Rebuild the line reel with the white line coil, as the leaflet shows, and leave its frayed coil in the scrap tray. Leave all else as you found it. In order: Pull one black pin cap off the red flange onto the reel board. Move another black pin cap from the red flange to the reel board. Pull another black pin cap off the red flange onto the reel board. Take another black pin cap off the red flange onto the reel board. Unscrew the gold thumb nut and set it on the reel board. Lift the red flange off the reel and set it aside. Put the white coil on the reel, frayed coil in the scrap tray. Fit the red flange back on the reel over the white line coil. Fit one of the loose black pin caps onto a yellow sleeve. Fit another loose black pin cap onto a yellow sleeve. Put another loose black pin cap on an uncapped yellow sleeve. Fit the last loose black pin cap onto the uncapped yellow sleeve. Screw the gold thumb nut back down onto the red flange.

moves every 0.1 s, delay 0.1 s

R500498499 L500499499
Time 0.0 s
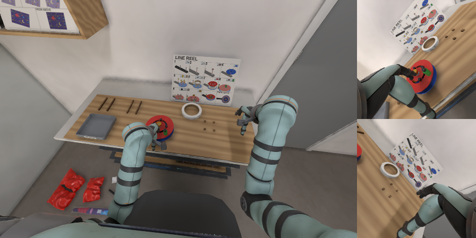C552 R565610330500600500509500600081t513490603i518589604m503590605e562621260 L475631324500600500491500400081t513510603i518411604m503410605e453626242

L500498499
Re495503505 Le504504503
Re492506508 Le506508504
R499499499e493506508
Re496503504
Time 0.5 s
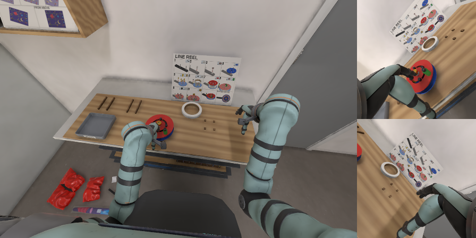C552 R565608329500600500509500600081t513490603i518589604m503590605e560620261 L475629324500600500491500400081t513510603i518411604m503410605e454626243

hold
hold
hold
hold
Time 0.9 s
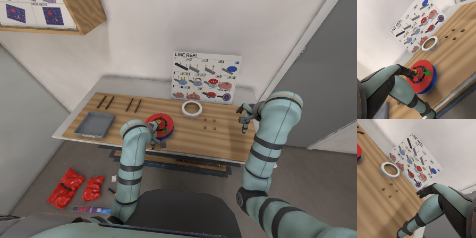C553 R565607329500600500509500600081t513490603i518589604m503590605e559619261 L475628323500600500491500400081t513510603i518411604m503410605e456626242

hold
Le492501502
Le488502504
L499499499
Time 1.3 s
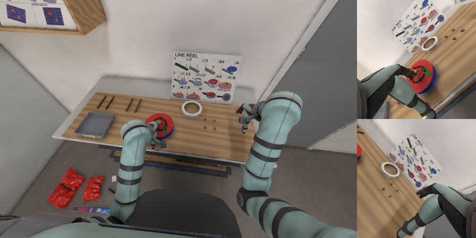C553 R565607329500600500509500600081t513490603i518589604m503590605e559619261 L475628323500600500492500400081t513510603i518411604m503410605e454626243

hold
hold
hold
B502504499
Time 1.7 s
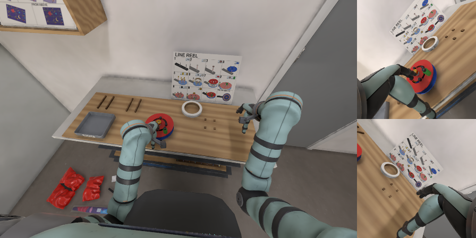C553 R565607329500600500509500600081t513490603i518589604m503590605e559619261 L475628323500600500491500400081t513510603i518411604m503410605e453626244

B506515496
B510529493
R493498502 B515540491
B518548489
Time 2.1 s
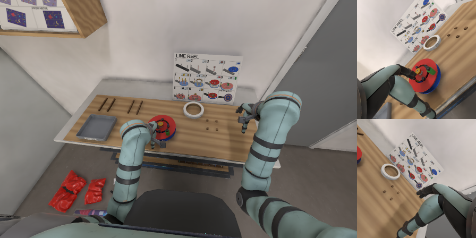C552 R563607330499600500509500600081t513490603i518589604m503590605e558619262 L473628324499600500492500400081t513510603i518411604m503410605e451626244

B519551488
B519549489
R504499498 B517543490
B512533492
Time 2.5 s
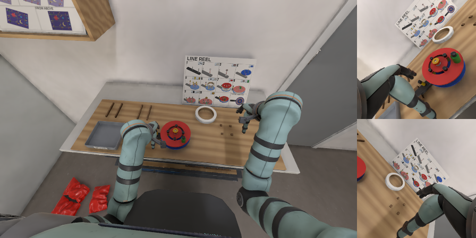C553 R565607329500600500509500600081t513490603i518589604m503590605e563619260 L476628323500600500491500400081t513510603i518411604m503410605e457626242

B507520496
hold
hold
hold
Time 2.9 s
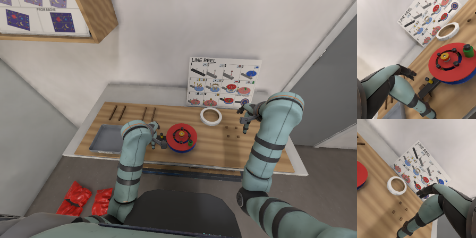C553 R566606328500600500509500600081t513490603i518589604m503590605e560619260 L476628323500600500491500400081t513510603i518411604m503410605e454626243

hold
hold
hold
hold
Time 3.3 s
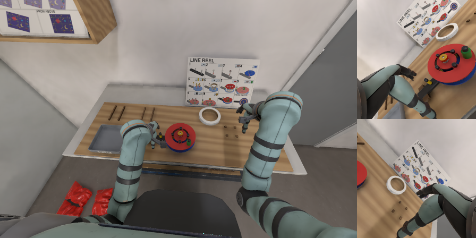C553 R565607329500600500509500600081t513490603i518589604m503590605e559619261 L475628323500600500491500400081t513510603i518411604m503410605e452626244

hold
hold
hold
hold
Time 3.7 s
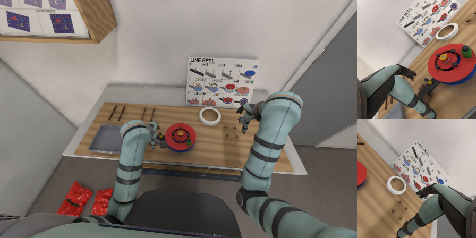C553 R565607329500600500509500600081t513490603i518589604m503590605e559619261 L475628323500600500491500400081t513510603i518411604m503410605e452626244

Ri499500500m500489500
Ri497500500m500467492
Ri496500500m501452473
Ri496500500m502460461
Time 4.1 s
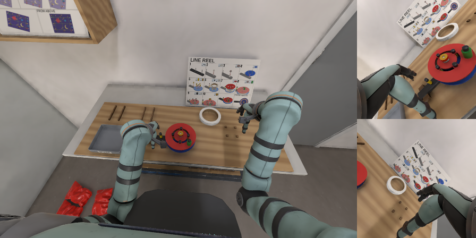C553 R565607329500600500509500600076t513490603i516589604m503567602e559619261 L475628323500600500491500400081t513510603i518411604m503410605e453626243

Rm502480466
hold
hold
hold
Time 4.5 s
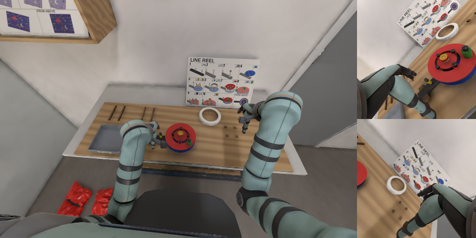C553 R565607329500600500509500600060t513490603i513588604m505537564e559619261 L475628323500600500491500400081t513510603i518411604m503410605e452626244

R491500500500498500500t500504501i500495501e507501498 L499498502501506499500t500496501i500504501m500504500e485501506
R482503501500497500500t500508500i500490497e514502497 L498498504502511498500m500505500e470502511
R477505502500496500500t500511496i500488491e519501497 L497499505502512498500t500496501i500505501m500505500e464501512
R473505502500495500500t500513490i500491489e522500499 L497499505502513498500t500494500i500506500m500505500e462498513
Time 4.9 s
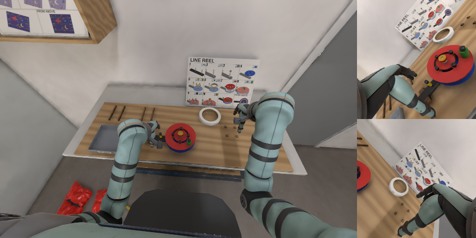C553 R559608330500600500506500600050t513495604i513578605m505537563e562620261 L474628325501600502481502402080t513507604i518415605m503414605e446626246

R472505502500494501500t500512487i500491488e523497501 L497499504502513497500t500494500m500505500e461496512
R471506502500494501500t500511490i500490494e523496504 L498499503502513497500i500504500m500505500e462494511
R471506502500494501500t501511495i501490497e523494507 L499499503503513498500t500495500i500505500m500505500
R472506502500494501500t501511498i501491499e514494507 L498500503502513498500t500495500i500505500m500505500
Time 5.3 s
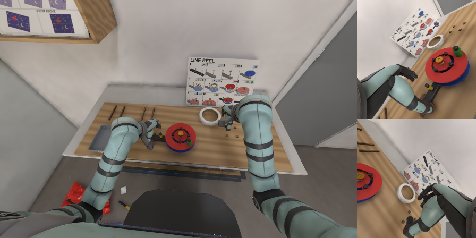C553 R547611331501600499497501600028t513511592i513566592m505537563e571619261 L474628327505600504462506408068t513501604i518421605m503420605e429625252

R472507502500494501500t501511499e506495507 L498501504502513497500t500494500i500504500m500505500
R471507502501494501500i501495500e508493510 L498501504502512497500t500495500i500504500m500505500
R471507502501495501500t499499500i500499500e504494510 L498501504502512498500t500495500i500505500m500505500
R472507502500494501500t500497500i501496499m500500498 L498501504503513498500t500495500m500505500
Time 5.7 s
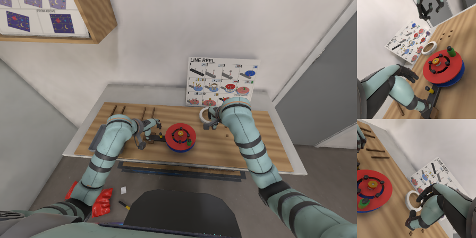C553 R534615332501600500489500599012t514522590i514558592m505537563e576616265 L473629329509599506445510417055t513494604i518427605m504426605e421622254

R472507503500494501500t500497500i500498500m500500499 L498502505503513497500t500495500i500505500m500505500
R472507502500494501500t501503500 L498503505502513497500t500496500i500505500m500505500
R471507502501494501500m500500501e500492513 L497503505502512498500t500496500i500505500m500505500
R472507502501495500500t500502499i500498499e503490516 L497503505502512498500t500496500i500505500m500505500
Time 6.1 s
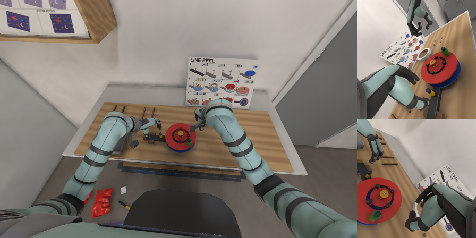C553 R521619334500600499479501598013t514521591i514556592m505537562e573615269 L472631332514599507430515431044t513489604i518433605m504432605e415620256

R473507502500495500500t500501500i500499500e495493512 L499503505502513498500t500496500i500505500m500505500
R473507502500494501500i500498500e495491512 L499503505503513498500t500496500i500505500m500505500
R474506502500494501500t500503499i500497499m500500498e498489515 L498503504503512498500t500496500i500505500m500505500
R476506502500495501500t500501500i500501500m499500500e496490513 L498503503502512498500t500496500i500505500m500505500
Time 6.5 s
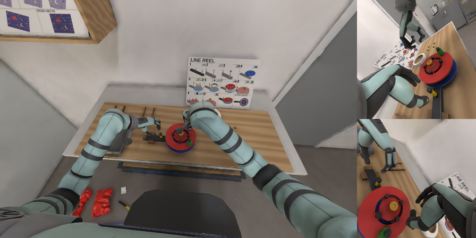C553 R509623335501600500471501596010t514523591i515554591m506537562e572611275 L472633334519598508418520446034t513485604i518439605m504438605e412618259

R478506502501496501500e496490513 L499503504502513498500t500496500i500505500m500505500
R480505501501496501500m500500501e498489514 L499502505502513498500t500496500i500506500m500505500
R483504501500496501500e497491511 L498503504502512498500t500496500i500506500m500505500
R486502501500497501500e497491510 L499502504502512498500t500496500i500506500m500505500
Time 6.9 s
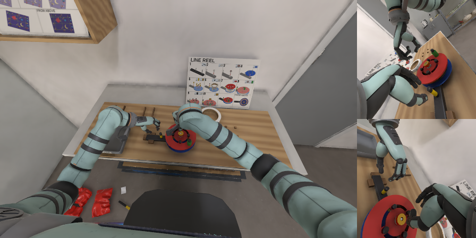C553 R499626336501600500465500594010t514524590i515555591m505537562e570606281 L471634336523597507410524464023t513480605i518445606m504444605e410615263

R488502500500498501500e498490510 L499502504502513498500t500495500i500506500m500505500
R491502499500498500500e498492508 L499502503502512498500t500495500i500506500m500505500
R495500499e499495505 L500500502502507499500t500495500i500506500m500505500
Re500498502 Lt499495500i500506500m500505500
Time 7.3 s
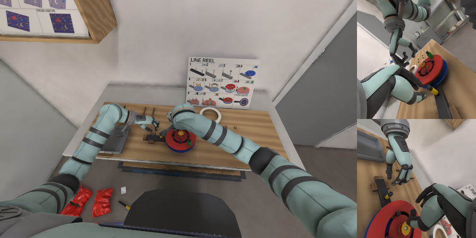C553 R494628337501600500462500593010t514524590i515555591m505537562e569602285 L470636338528596505406528482011t513475605i518452606m504450605e410613268

Lt499495500i500505500m500505500
Lt500495500i500504499m500505500
Lt500495500m500504500
Lt500495500
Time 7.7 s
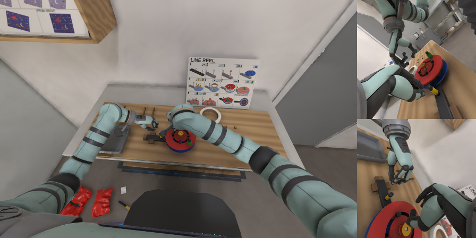C553 R494628337500600500462500593010t514524590i515555591m505537562e569601285 L470636338527596505406528483000t513469605i518458605m504456606e410613268

Lt500494500
Lt500496499i500502499m500502499
Lt501493497i499505498m500503498
Lt501496498i500503499m500501499
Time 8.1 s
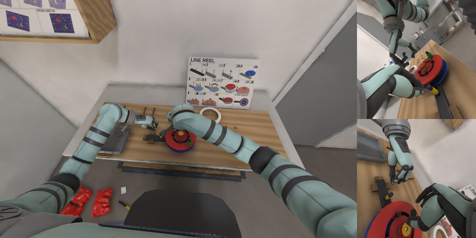C553 R494628337500600500462500593010t514524590i515555591m505537562e569601285 L470636338527596505406528483000t512466605i518458605m504458605e411613268

R501498499 L501498498i500503499
R501497498 L501498497m500501500
L501498498m500501500
R501498499
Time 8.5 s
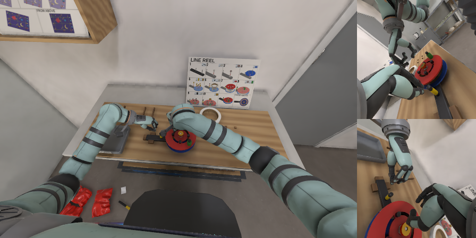C553 R494628337500600500462500593010t514524590i515555591m505537562e569601285 L470636338527596505406528482000t513466604i518458605m503459605e410613268

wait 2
R501507499501500501500i500499500 L500509500
R502516500 L500519500
R502518500502500501500 L501523500
R502517500 L501523500500501501500
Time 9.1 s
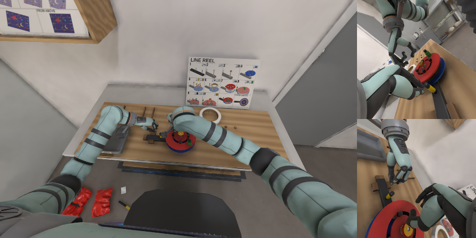C553 R494631337500600501462499593010t514523590i515555591m505537562e569603284 L470641338528596505406528483000t513466604i518458605m503459605e412614267

R502516500 L501521499
R501515500 L501520499500500500500
R501511499 L500516499
R501507499 L500511499
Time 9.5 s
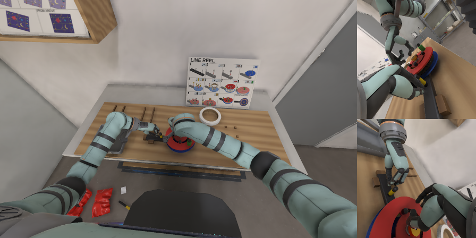C553 R494639338499600502462498593010t514523590i515555591m505537562e570605282 L470651339527596504405528483000t513466604i518458605m503459605e415616266

R501503499 L501505498
hold
L501500499t501493498i499506498m500502499
Lt502490496i499508497m500503498
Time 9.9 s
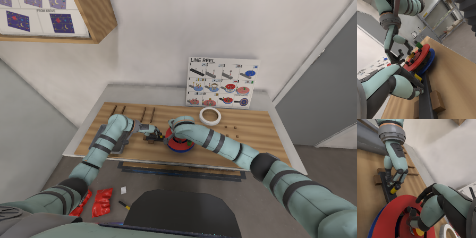C553 R494642338499600502462498593010t514523590i515555591m505537562e570605282 L470654339528596505405528483000t512465604i518458605m503459605e416617266

hold
hold
L501501499t501498500i499503499m501500500
L501503499i499502499
L501506499t500498499i499503499m500501500
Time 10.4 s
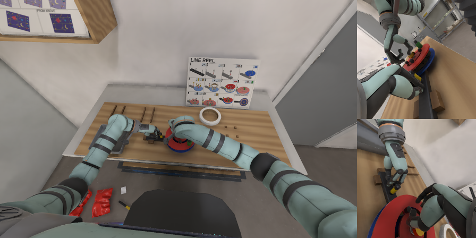C553 R494642338499600502462498593010t514523590i515555591m505537562e570605281 L470654339527596505405528483000t512463603i519458606m503459604e416617266

L501509499t501494497i499507497m500503498
L501510499t501493497i499508497m500504498
L502511499
L502512499
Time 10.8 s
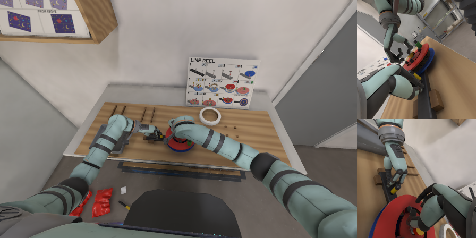C552 R494642338499600502462497593010t514523590i515555591m505537562e570605283 L470655340528596505406528483000t512461602i519457606m503458605e417617267

Li498508497
L501512499
hold
hold
R500507501 L501513499
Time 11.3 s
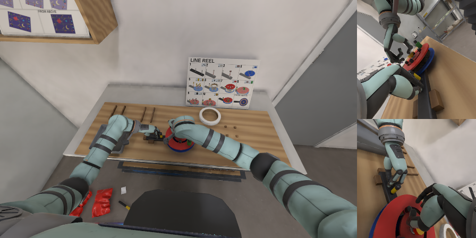C552 R494642338499600502462497593010t514523590i515555591m505537562e570605283 L470655340528596506406529483000t512460602i518457606m504458604e417617267

R500514501
R500513501
R500511501500500500500
R500509501500500497500
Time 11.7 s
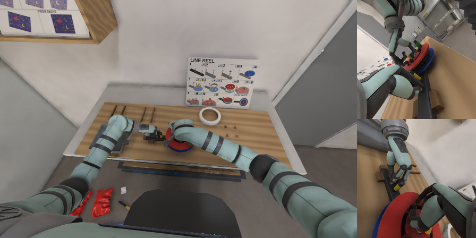C552 R494647338499600502462497593010t514523590i515555591m505537562e570606282 L470655340528596506406529483000t512460602i518457606m504458604e416617267

R499507502499500495500
R499503502499500496500
Rt500501500
hold
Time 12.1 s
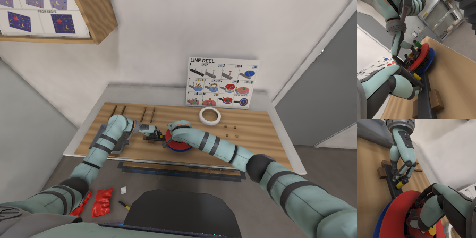C552 R494649338505600502462500593010t514523590i515555591m505537562e567606282 L470655340528596506406529483000t512460602i518457606m504458604e417617267

hold
hold
R500501502t500504500i500496500
R500501502500499500500
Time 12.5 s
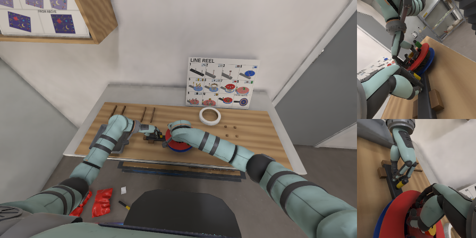C552 R494649338505600502462500593009t514524590i515554591m505537562e567606282 L470655340528596506406529483000t512460602i518457606m504458604e416617267

Rt500499500i500496500
Ri500496500
Rt500501499i500498499
R501500502t501508497i501494497m500500498
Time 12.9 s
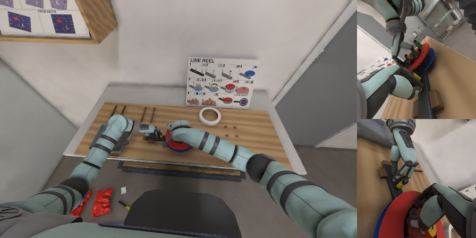C552 R494649339505600502461500592006t514525590i515550591m505537562e567606282 L470655340528596506406529483000t512460602i518457606m503458604e417617267

Rt502513494i502490494m500500497
Rt501513494i502489494
Ri503488494m500500497
Rt501509497i501491496
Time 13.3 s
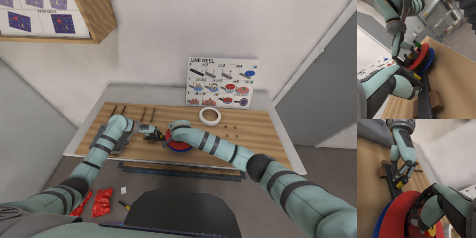C552 R494649339505600502461500592003t514528589i515549590m505537559e567606282 L470655340528596506406529483000t512460602i518457606m504458604e416617267

Rt501504499i501495498m500500497
hold
R500501502m500500497
R500502503t501505498
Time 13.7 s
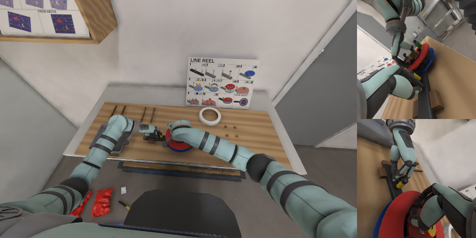C552 R494649339505600502461500592003t514527590i515549591m505537556e567606282 L470655340528596506406529483000t512460602i518457606m503458604e416617267

Rm500500498
Rt501507498i501493497m500501498
Rt501509497i501492496
Rt501510496i502491495
R501501502501500502500t501512494i502489493
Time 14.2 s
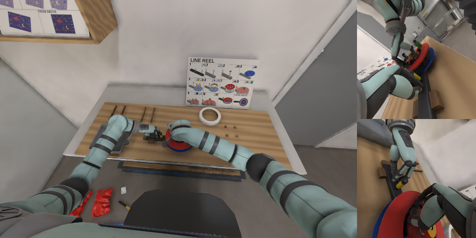C552 R494649339505600502461500592003t514527590i515549591m505538553e567606283 L470655340528596506406529483000t512460602i518457606m503458604e416617268

R502499501507500507500t502513494i503488493
R502497501512501510500
R501498501513501509500t502514494i500487492
R501500500511500506500
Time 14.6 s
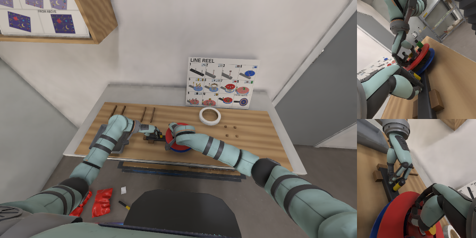C552 R494649340495599515463484592002t514529589i515549591m505538553e571608279 L470655340528596506406529483000t512460602i518457606m503458604e416617267

R500501500507500503500e506502495
R500501501
hold
hold
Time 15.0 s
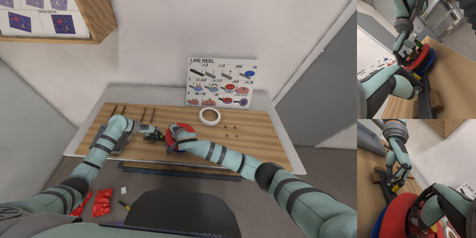C552 R494649340491597523464475590001t515529589i515549592m505538553e574610277 L470655340528596506406529483000t512460602i518457606m503458604e416617268

R501500503492500497500t501510496i503488492 L501514499
R500498503485500494500t501508497i502489493
R499496502488500495500t501506498i502491495
R500494501493500498500t501505498i502492495
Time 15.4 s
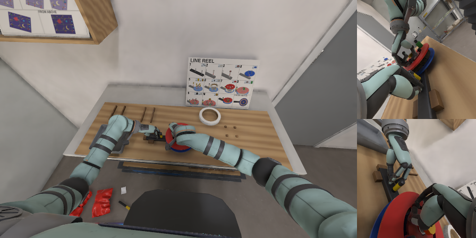C552 R494648339496599510463489592002t515529590i515549592m505538553e572608280 L470655340528596506406529483000t512460602i518457606m503458604e416617267

R500492501497500499500t500504499i501493496
R500490502
R500483502t500504499i501494497
R503476501500499500500
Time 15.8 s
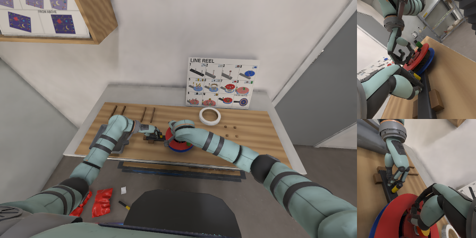C552 R494644339498600506462493592003t515528590i515549592m505538553e570606282 L470655340528596506406529483000t512460602i518457606m503458604e417617267

R515475497500497500500i501495497
R528478493500496500500t500504498
R540487488500495501500e543496490
R547496486500495501500e551494484
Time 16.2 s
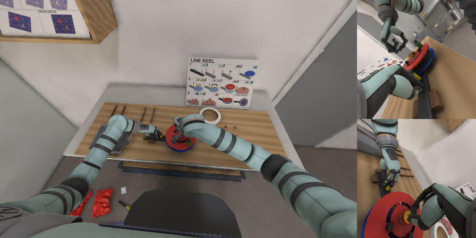C552 R503634336497600507458492590003t515528590i515549591m505538553e578605282 L470655340528596506406529484000t512460602i518457606m503458604e417617267

R549501485500495500500
R549501485500495500500
R549500486500495500500
R550501486500494500500t500504499
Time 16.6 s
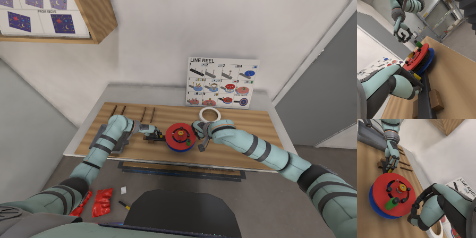C552 R524633329496600508451491587003t515527590i515549591m505538553e600601272 L470655340528596506406529483000t512460602i518457606m503458604e416617267

R550501485500494500500
R548504485500495501500
R539518489500496501500
R529532493
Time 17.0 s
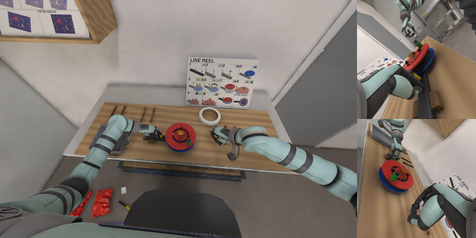C552 R545635322494599509444489582004t515527591i515548591m505538553e619592258 L470655340528596506406529483000t512460602i518457606m503458604e416617268

R515540497499499500500
R504542500
R500538501
R500531501500500499500
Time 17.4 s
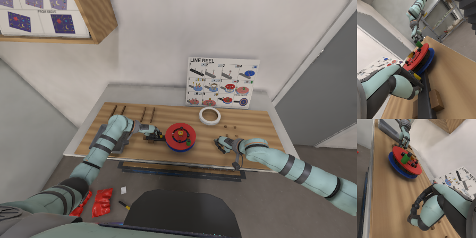C552 R551653320493599508443489581004t515527591i515548591m505538553e620594250 L470655340528596506406529483000t512460602i518457606m503458604e416617268

R500524501
R500517502
R499509501
hold
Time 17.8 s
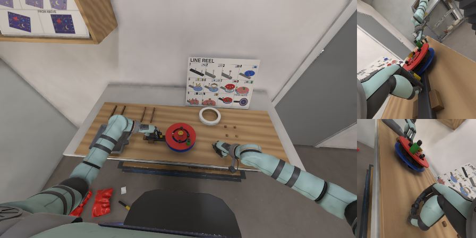C552 R551662320494599508443490581004t515527591i515548591m505538553e617599249 L470655340528596506406529483000t512460602i518457606m503458604e416617268

hold
hold
R500500502500499500500t500502499i500498499
Rt501500500i500499500
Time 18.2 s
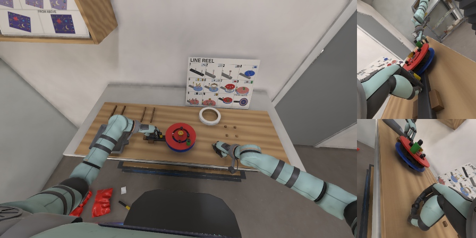C552 R551662320494599509443490581003t514527591i515549591m505538553e617599249 L470655340528596506406529483000t512460602i518457606m503458604e416617268

Rt500499500i500501500
Rt500498500i500502500
R500500501500499500500t500497500i500502499
R500497501t500496500i500503499
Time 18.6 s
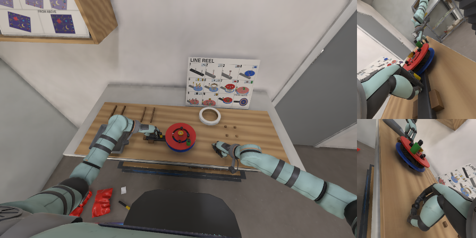C552 R551662320494599509442490581006t515526590i515551591m505538553e617599249 L470655340528596506406529483000t512460602i518457606m503458604e416617268

R499481502
R499464502499499500500t500499500i500503500m500499503
R499454502499497499500m500499506
R497450503499496499500t500501500m500499506
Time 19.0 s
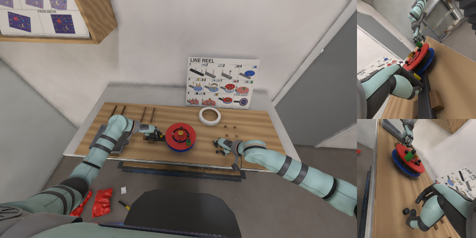C552 R551652320494599508440490580010t515523590i515554591m505537555e620595250 L470655340528596506406529483000t512460602i518457606m503458604e416617268

R487455510498494499500i499501501m500500505
R474465518497493499500m500500504
R463480524498493499500
R457493528499493499500
